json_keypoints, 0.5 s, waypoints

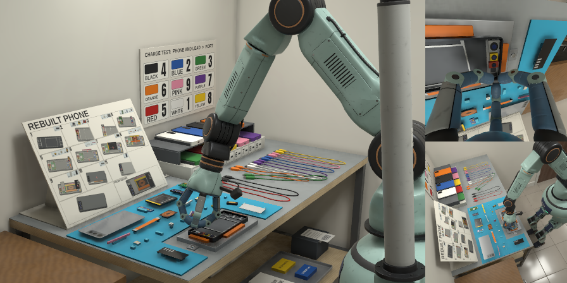R 443 98 30, 11 31 -95, 47 82 32, 9, tips 0 -13 133, 10 6 133, -11 6 133. Base. Camera -320 1192 614, 53 -81 -26, -84 -55 1
{"arm": {"points": [430.1, 61.0, 143.7, 436.3, 85.6, 25.5, 450.2, 109.7, 34.9], "thumb": [0.0, -12.8, 132.7], "index": [10.5, 6.0, 133.4], "middle": [-11.5, 6.5, 132.7]}, "base": [0.0, 0.0, 0.000]}

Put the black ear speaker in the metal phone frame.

{"arm": {"points": [429.9, 65.0, 133.4, 437.8, 89.7, 15.8, 447.2, 106.3, 21.6], "thumb": [0.0, -10.2, 131.4], "index": [6.5, 3.4, 130.3], "middle": [-9.4, 5.4, 131.5]}}
